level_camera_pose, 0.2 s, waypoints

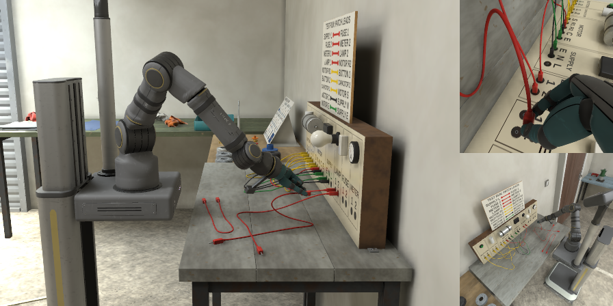R 213 386 1278, 76 61 -23, 30 -2 95, 0, tips 12 32 104, 14 50 105, 5 34 53. Base. Camera 499, 0 21 98, 100 0 0
R553596570576561477530498595000t500500500i500500500m500500500 B500500500

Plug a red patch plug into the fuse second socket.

R566600571579561504495500600000t503520491i502479491
